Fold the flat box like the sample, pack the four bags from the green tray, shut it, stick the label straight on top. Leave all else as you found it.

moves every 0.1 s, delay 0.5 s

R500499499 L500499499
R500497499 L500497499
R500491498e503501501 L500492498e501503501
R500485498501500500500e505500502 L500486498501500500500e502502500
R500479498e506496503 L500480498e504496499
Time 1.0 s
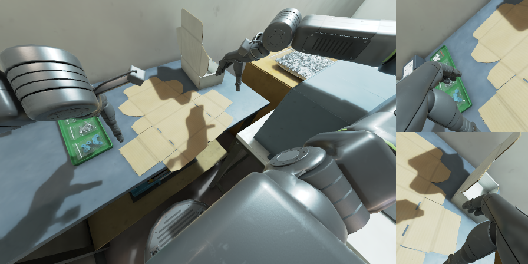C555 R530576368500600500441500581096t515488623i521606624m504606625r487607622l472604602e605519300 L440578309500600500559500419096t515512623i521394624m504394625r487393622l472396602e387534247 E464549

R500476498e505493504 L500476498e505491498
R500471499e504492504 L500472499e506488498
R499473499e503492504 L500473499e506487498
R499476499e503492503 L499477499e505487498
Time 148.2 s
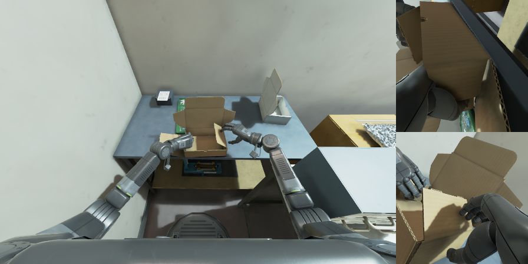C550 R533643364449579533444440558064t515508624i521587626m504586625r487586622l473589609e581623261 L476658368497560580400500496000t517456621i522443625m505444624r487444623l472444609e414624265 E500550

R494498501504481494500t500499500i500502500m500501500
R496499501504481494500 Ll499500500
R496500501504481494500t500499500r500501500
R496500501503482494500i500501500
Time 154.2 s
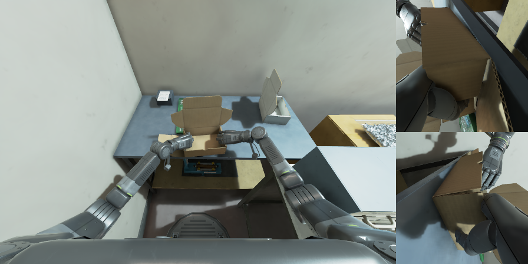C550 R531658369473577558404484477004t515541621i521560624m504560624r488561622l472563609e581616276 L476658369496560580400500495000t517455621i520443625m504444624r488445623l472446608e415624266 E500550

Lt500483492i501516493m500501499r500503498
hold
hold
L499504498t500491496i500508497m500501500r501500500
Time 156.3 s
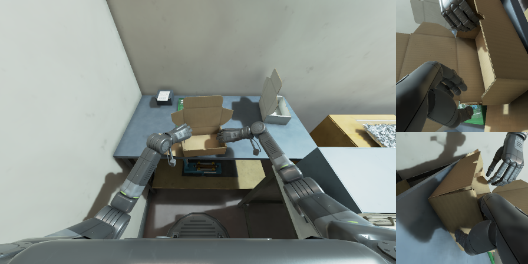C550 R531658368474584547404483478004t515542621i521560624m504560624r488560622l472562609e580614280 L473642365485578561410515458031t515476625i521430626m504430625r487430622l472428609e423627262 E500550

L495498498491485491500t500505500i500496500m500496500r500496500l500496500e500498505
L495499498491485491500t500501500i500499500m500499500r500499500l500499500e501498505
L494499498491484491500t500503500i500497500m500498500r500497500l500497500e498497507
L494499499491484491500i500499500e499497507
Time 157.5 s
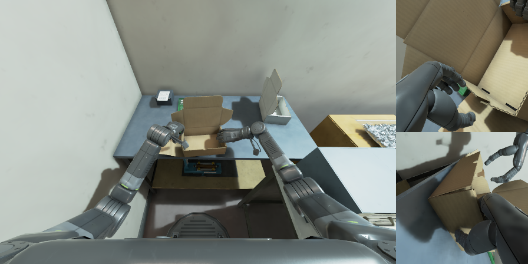C550 R531658368474584547404483478004t515542621i521560624m504560624r488560622l472562609e580614280 L467641361494598518465515407050t515486625i521421626m504421625r487421622l472418609e422625269 E500550

L497499499495491495500e499498504
hold
hold
Rt502520491i499487495r501496499l499498500 L499499500500500500500
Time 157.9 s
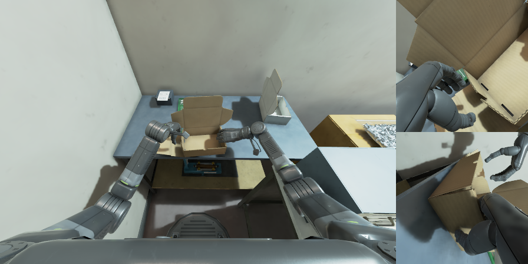C550 R531658368474584547404483478004t515542621i521560624m504560624r488560622l472562609e580614280 L465641360504600505488505401051t515486625i521420626m504420625r487420622l472417609e423624271 E500550

hold
L500506501500498499500
L503519502500494498500e499501496
L508525503499492497500t500502500i500499500m500499500r500499500l500499500e499501497
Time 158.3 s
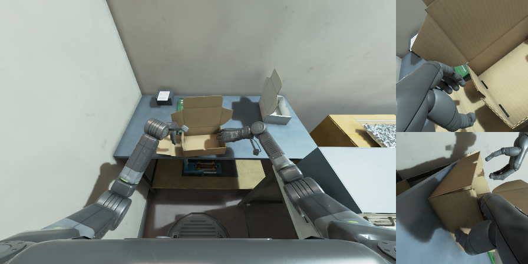C550 R531658368474584547404483478004t515542621i521560624m504560624r488560622l472562609e580614280 L464641360509600501496501400051t515486625i521420626m504420625r487420622l472417609e422623272 E500550

L512520503500493496500e502500500
L517512503500495495500t500503500i500497500m500497500r500497500l500497500e503499503
R500503500 L519505502500496495500e501497507
L519502502500497496500t501504500i500495500m500496500r500495500l501498500e501496508
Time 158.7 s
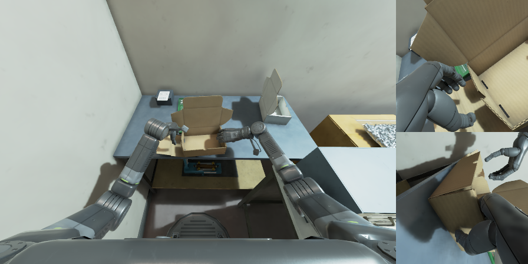C550 R531658368474584547404483478004t515542621i520560624m504560624r488560622l471562609e580614280 L465644360510599501500501400051t515486625i521420626m504420625r487420622l472417609e423624272 E500550

L516500502500498496500t501504500i500495500l500497500e502497507
L515500501500498497500t501506500i500494500m500496500r500496500l500496500e503497506
L513500501500498497500t501507499i500494499m500496500r500497500l500499500e502498506
L512499501500499497500t501508499i501493499m500495500r500496500l500497499e501497506
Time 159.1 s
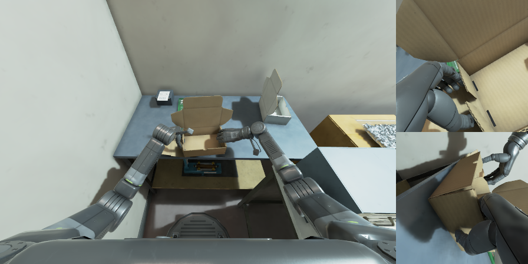C550 R531658368474584547404483478004t515542621i520560624m504560624r488560622l471562609e580614280 L471650362516599501509500400056t514488625i521418626m504417625r487417622l472414609e423623273 E500550

L509499501500499498500t502507499i501494499r500496500l500496499e500497505
L508499501500500499500t502508500i501493500m500495500r500495500l500493497e500497504
L507500501500500499500e502499503
L508500500500500498500t502507500i501494500m501495500r500495500l500495498e503499503
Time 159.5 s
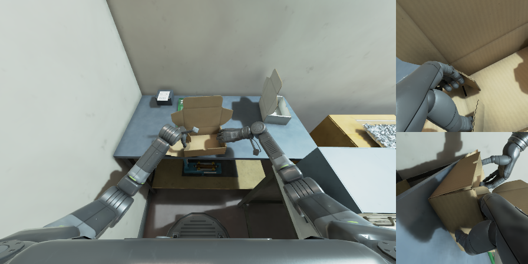C550 R531658368474584547404483478004t515542621i520560624m504560624r488560622l471562609e580614280 L478650362520598502512500401067t514494624i520412626m504413625r487412622l473411609e424622275 E500550

L508500500l500499500e501498504
L508499501t502507500i501494500m500495500r500495500l500497499e500496506
L508499501l500498499e500496507
L507499501i500497499e501497506
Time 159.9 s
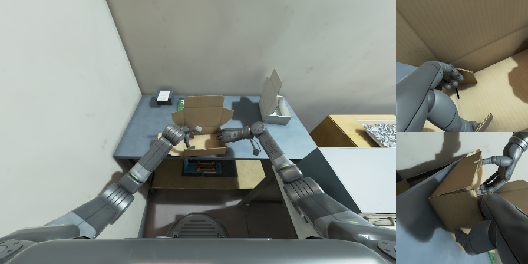C550 R531658368474584547404483478004t515542621i520560624m504560624r488560622l471561609e580614280 L481650363523597502512499401082t515502624i521404625m503407625r487407622l473406607e424621277 E500550

Lt500501500i500499500
Lt499492502i499504501m500502500
Lt499484503i499508502m500504500
Lt500479503i499511502m500505500
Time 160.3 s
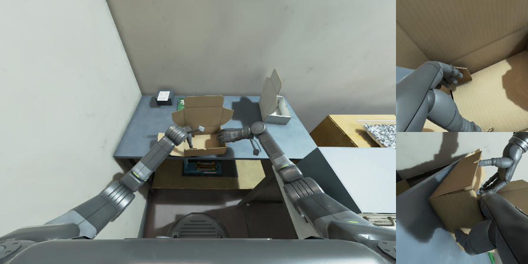C550 R531658368474584547404482478004t515542621i520560624m504560624r488560622l471562609e580614280 L485650363524597502513499401094t516509624i522398625m504402626r487402622l473403606e424620279 E500550

hold
Lt500494500
Lt500502499i500499499m501498500
Lt500507499i501497499
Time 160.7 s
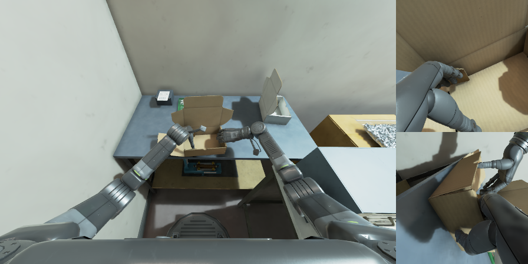C550 R531658368474584547404483478004t515542621i520560624m504560624r488560622l471562609e580614280 L486650363524597502513499401084t515501626i521402626m504404626r487401622l473403606e425619280 E500550

Lt500509499i501496499m500497500
Lt500509499m500497500
Lt500508499i500497500m500497500
Lt500507499
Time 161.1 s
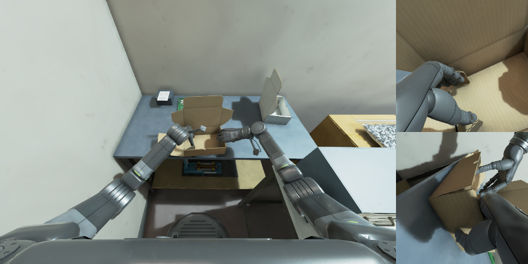C550 R531658368474584547404483478004t515542621i520560624m504560624r488560622l471562609e580614280 L486650363524597502513499401065t515488627i520409627m504407626r487401622l473403606e425619280 E500550

Rm500496499r500496499l501498500 Lt500506499i500498499m500497500
hold
L499498500t500501499i500500499m500502499r501504500l500501501
L497487499500500501500t500492501i500504501m500505500
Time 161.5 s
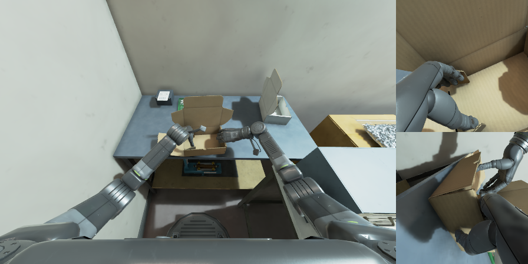C550 R531658368474584547404483478004t515542621i520560624m504560624r488560622l471562609e580614280 L486650363524597502513499401077t515497626i521405626m504405626r487401622l473403606e425619280 E500550

L492475499500500503500t501482501i500510502m500507500r500506500l500504502
L482473497500501504500t501475499i499513501m500508500
L471479495500503505500i500510500m500506499r500505500l500504502
L459487493499504506500t501486497i500509499m500507499
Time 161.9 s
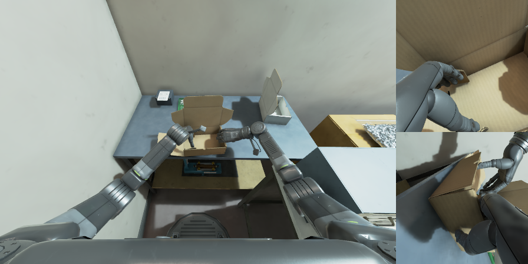C550 R531658368474584547404483478004t515542621i520560624m504561624r488560622l472562610e580614280 L486650363524597502513499401082t515501625i521403626m504404626r487402622l473403606e425619280 E500550

L450492492500505507500t499514499i500499498m500502500r500507500l499504501
L446497491500505507500t499519500i500495499m500498501r500503500l500502501e457491486
L449499491501504506500e459490484
L467499494501503504500m500498500l500498499
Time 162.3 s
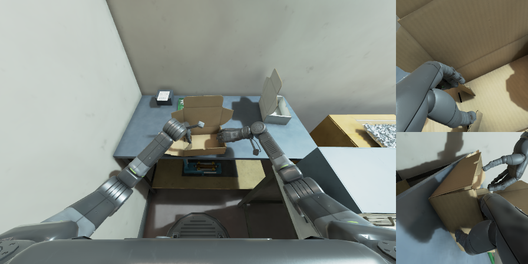C550 R531658368474584547404482478004t515542621i520560624m504561624r488560622l472562610e580614280 L479641362519598502511500401047t516477625i521417627m504413625r487408622l473407608e419617281 E500550

L487499497t500503500
Li500499500
Ll499497499
Ll499496499
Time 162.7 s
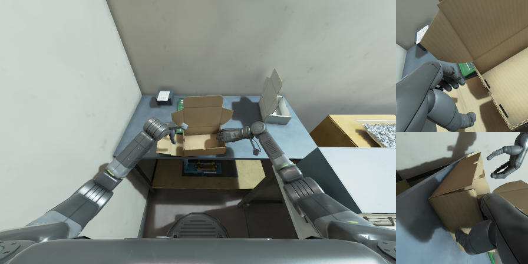C550 R531658368474584547404483478004t515542621i520560624m504561624r488560622l472562610e580614280 L458639359509600502505501400062t515490624i521414626m504414626r488413622l473412610e404614276 E500550

hold
Ri501486494l499499500
Ll500499500e511509496
Le523518491
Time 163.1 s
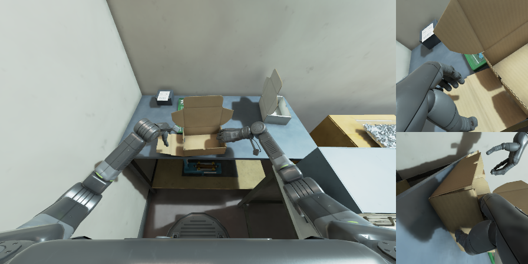C550 R531658368474584547404483478004t515542621i520560624m504561624r488560622l472562610e580614280 L454639358508600502503502400065t515493624i521413626m504413625r488413622l474414610e401613275 E500550

Le531522487
Ri499487495 Le534520488
Le537518488
Le538516490
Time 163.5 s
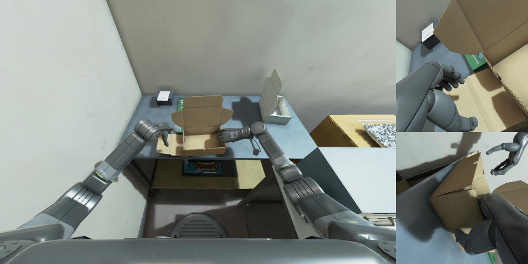C550 R531658368474584547404483478004t515542621i521560624m504561624r488560622l471562610e580614280 L454639358508600502503502400065t515493624i521413626m504413625r488413622l473410609e402614274 E500550

Le536513491
hold
hold
hold
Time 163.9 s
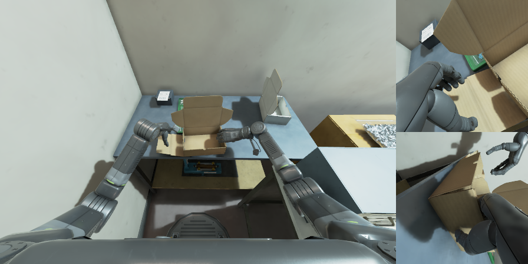C550 R531658368474584547404483478004t515542621i522560624m504561624r488560622l471562610e580614280 L454639358508600502503502400065t515493624i521413626m504413625r488413622l473410609e416623269 E500550

L479505495502501503500t500499500r500501500l500501500e481500489
Rl501499499 L459510491505501505500t500494500i500502500m500501500r500502500l500503500e467501476
L450515488507501505500t500498500i500501500m500502500l500502500
L453521488508501504500t500496500i500501500
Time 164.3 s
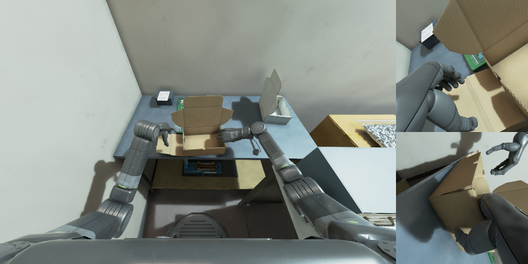C550 R531658368474584547404483478004t515542621i522560624m504561624r488560622l471562610e580614280 L454639358508600502503502400065t515493624i521413626m504413625r488413622l473410609e425626267 E500550

Rt502519491r500495498l500497500 L468532491506501503500t500501500i500501500
L485538495504501502500
L496527498
hold
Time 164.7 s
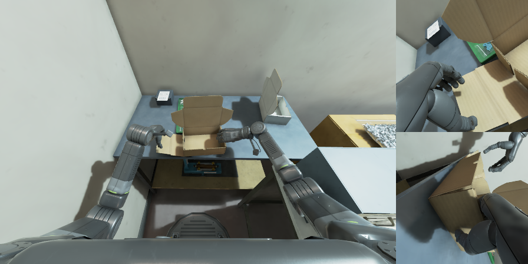C550 R531658368474584547404483478004t515542621i522560624m504561624r488560622l472562609e580614280 L441643355503600508502508400061t515490624i521414626m504414625r488414622l473413609e415626259 E500550

hold
hold
hold
hold
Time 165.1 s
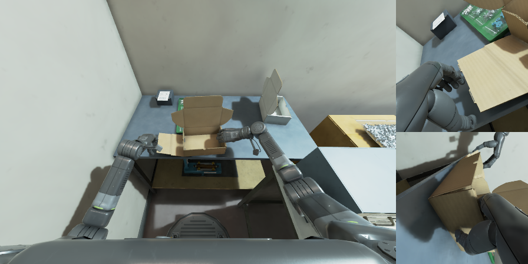C550 R531658369474584547404483478004t515542621i522560624m504561624r487560622l471562610e580614280 L432656353500599514500514401061t515490624i521415626m504415625r488415622l473413609e410627248 E500550

L501499500
hold
hold
hold
L507489505498500500500
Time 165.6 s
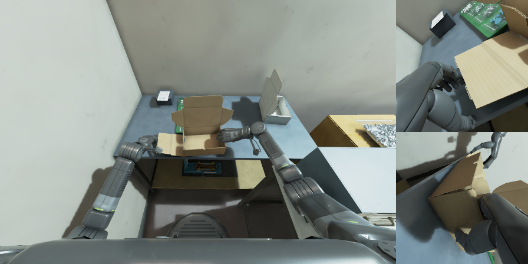C550 R531658369474584547404483478004t515542621i522560624m504561624r487560622l471562610e580614280 L432656353500599514500514401061t515491624i521415626m504415625r488415622l473413609e410627248 E500550

L514479509495501500500
L519472509495503500500
L519473505495504500500
L522476503495506500500
L525479503495510501500i502500500
R500503499498500501500 L527485504495515501500
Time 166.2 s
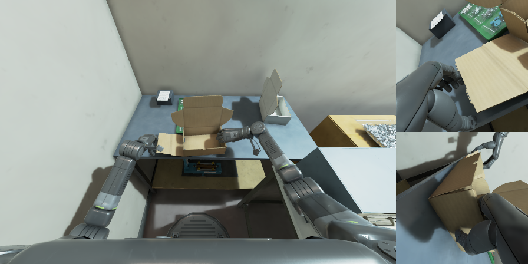C550 R531658369474584547404483478004t515542621i522560624m504561624r487560622l471562610e580614280 L435652355500599511500511401061t515491624i521415626m504415625r488415622l473413609e412627253 E500550

L527492504494519501500
R499503499499500501500 L522493504496520501500i502499500
L518495503499520500500
L514497503501520499500
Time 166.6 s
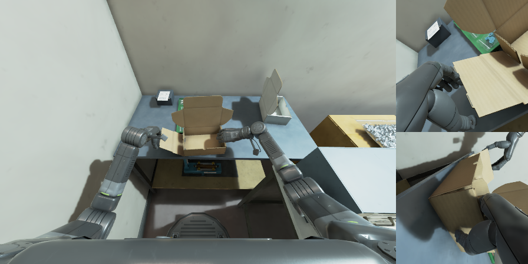C550 R531658369475584548404483478004t515541621i522560624m504560624r487560622l472561610e580614280 L442641357500600506492506400060t515491624i518416625m504415625r488415622l473413609e414624263 E500550

L511498502502519499500
Rr501496499l501499499 L509498502503519499500
L509499502504519499500i499500499
L508499502505519499500
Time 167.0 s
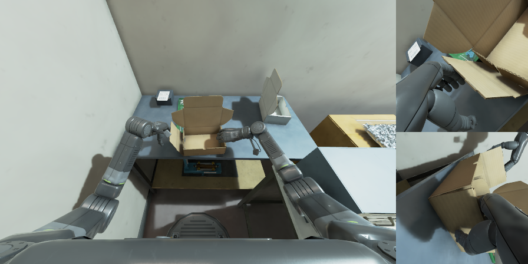C550 R531658368474584547404483478004t515542621i522560624m504560624r487560622l472561610e580614280 L452638358499600500465500406061t515491624i522415626m504415625r488415622l473413609e413621271 E500550

L508499502505519499500
L508499502504519500500
L508500502504520500500
L508499502505519499500i500500501
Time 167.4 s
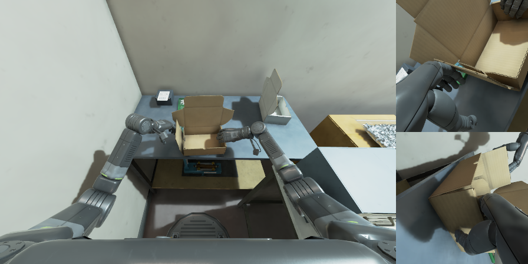C550 R531658368474584547404483478004t515542621i522560624m504560624r488560622l472561609e580614280 L457638359501600504440504420061t515491624i522415625m504415625r488415622l473413609e410619273 E500550

L508499502505519498500t500501500
L509498503505519498500i500499501
L510499503505519498500m500499500r500499500l500499500
L511499503505519497500i500498500
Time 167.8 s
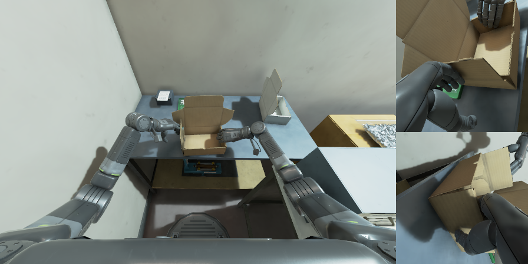C550 R531658368474584547404483479004t515542621i522560624m504560624r488560622l472561609e580614280 L460638360503599510421509440061t515491624i521415625m504415625r488415622l473413609e408616276 E500550

L512500502504519496500t500502500i500496500m500497500r500498500l500499500
L513501503503517492500l500499500
L514502503503515490500i501492500m500497500
L511502502502509493500i502489499m500497500
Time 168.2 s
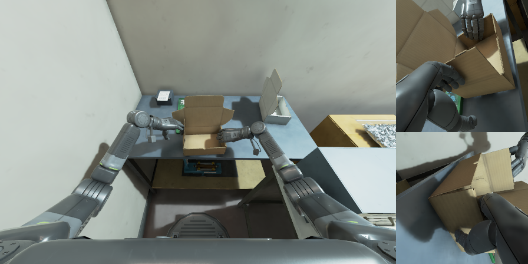C550 R531658368474584547404483479004t515542621i522560624m504560624r488560622l472561609e580614280 L464638362509598515408514464061t515491624i521416626m504416625r488415622l473412609e408613280 E500550

Li502488499
Li501490499m500501500
L501500499499500500500i501492500m500501500
Li500494500
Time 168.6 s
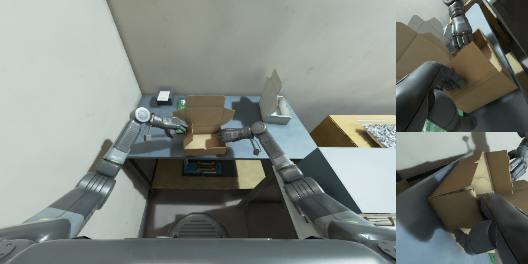C550 R531658368474584547404483478004t515541621i522560624m504560624r488560622l472562609e580614280 L469638364523596517404525489061t515493624i520420626m504414625r488413622l473411609e411612285 E500550

L501500499500500500500
Li500497500
Li500498500
L504503499499500496500t500501500i500497500m500499500r500499500l500499500
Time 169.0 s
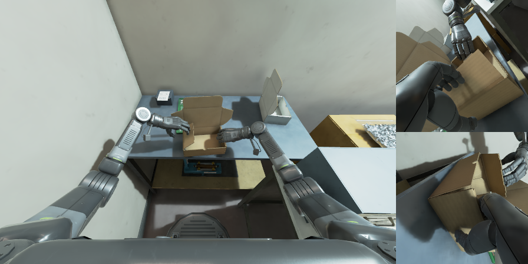C550 R531658368474584547404483478004t515541621i522560624m504560624r488560622l472562609e580614280 L470638364526595517404528492066t515493624i522412625m504413625r488413622l473411609e412612285 E500550

L511507499499500489500i500498500
L516511499500500486500i500497500r500499500l500499500
L517512499500500488500t500501500r500499500
L515512499500500497500m500499500r500499500l500499500
L512513500499499508500t500501500r500499500
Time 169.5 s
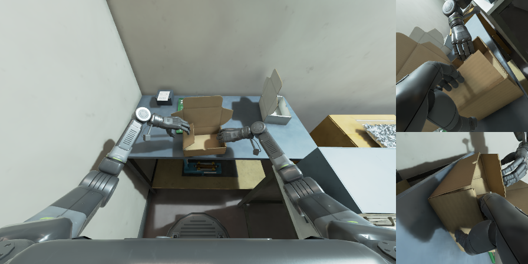C550 R531658368474584547404483478004t515541621i522560624m504560624r488560622l472562609e580614280 L471638364527595517404528492067t515493624i521411625m504413625r488413622l473411609e413612285 E500550

L509513500499499516500t500499500m501500500r500501500l500501500
L506514500499500519500t500494500i500503500m500502500
Rt502520490l499498500 L503514500500500517500t501486500i500508501m500504500r500504500l500504500
L501513500501500513500t501476497i499514500m500507499
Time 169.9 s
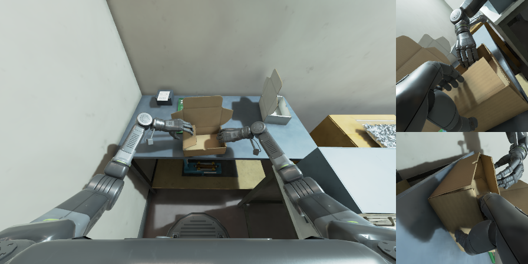C550 R531658368474584547404483478004t515541621i522560624m504560624r488560622l472562609e580613280 L477642363543589516411544492069t515494624i521408625m504412625r487412622l473409609e418615283 E500550

L499511499501499509500t502468494i499517499m500509499r500504500l500503500
L500511499502499507500r500502500
L501512499502500505500t503471493i500516498m500510499r500505500l500505500
L502512499502501503500t502480496i500510499m500507500r500509500l500509500
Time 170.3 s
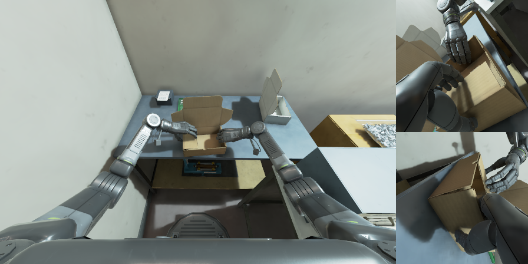C550 R531658368474584547404483478004t515541621i522560624m504560624r488560622l472562609e580614280 L480648364523596515403524491065t515492624i521409625m504413625r487412622l473411609e419613286 E500550

L502511499503500501500t502486498i500506499m500504500
R499503499 L502510500504500500500t502493500i501500500m500499501
L501509500504500500500t502494500i500498501m500497501r500501500
L500508500504500500500t501496500i500497501
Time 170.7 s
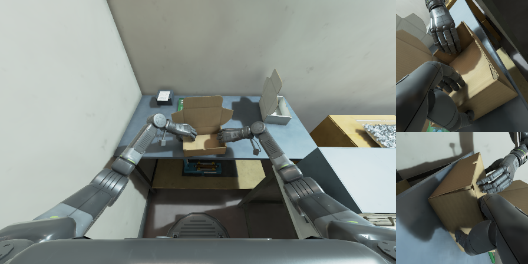C550 R531658369475584547404483479004t515541621i522560624m504560624r488560622l471562609e581614280 L478652364509598518401511490042t515479623i520422625m504422624r487416622l473414609e419613287 E500550

L499507500504500499500t501487498i500503500m500501500
L497505501504500498500t502481495i500508498m500503499
L496504501504500497500t502477493i500511498m500505499
Ri498487495l501498500 L497504502504500496500i499510498
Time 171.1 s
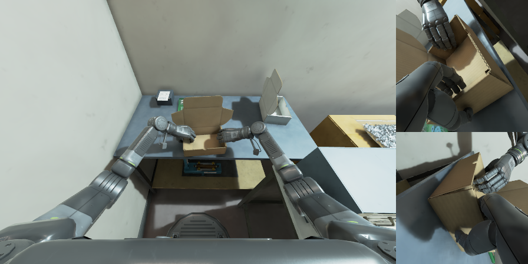C550 R531658369474584547404483478004t515541621i522560624m504560624r488560622l471562609e580614280 L477655364506597522401508491035t515477623i521426625m504427624r488425622l473423609e419614285 E500550

L499503502504500496500t502478493i499515497m500509499r500504500l500504500
L499502501504501496500t502480493i499515496m500509498r500508500l500508500
L499502501504502497500i500515496m500509498
L499502502504503498500t503479493i500515496m500509498r500506500l500506500
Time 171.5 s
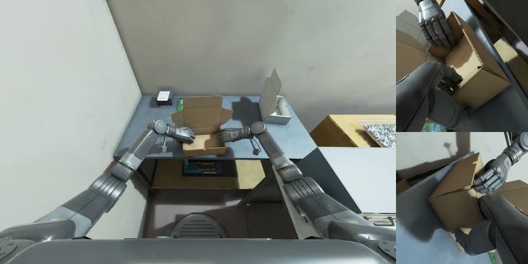C550 R531658369474584547404483478004t515541621i522560624m504560624r488560622l471562609e580614280 L476657365507596528401510491030t515471623i521427625m504427624r488425622l473423609e417616282 E500550

L499502502504504499500
L499502502504504499500
L499503503504504499500t501480493r500505498
L499503503504505500500
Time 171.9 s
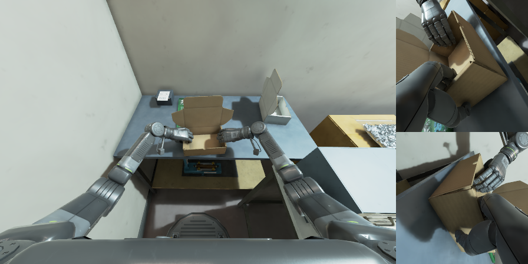C550 R531658369474584547404483479004t515541621i520560624m504560624r488560622l472562610e580613280 L475658365511594533401515492020t515466621i520431624m504432624r488430622l473429609e416617280 E500550

L499503503504505500500
L499503503503504499500
L500503502503503499500
Lt499484494m501507497
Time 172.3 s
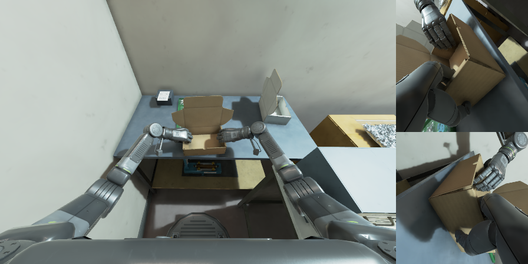C550 R531658369474584547404483479004t515541621i520560624m504560624r488560622l472561610e580614280 L474658366514592538401516498018t516465622i521432624m504433625r487433622l473433609e415617280 E500550

L500502501501502498500
L500501501501503494500
L499500501502505491500t499482493i500516495m500510496
L499499501503505489500t498483494l500503500
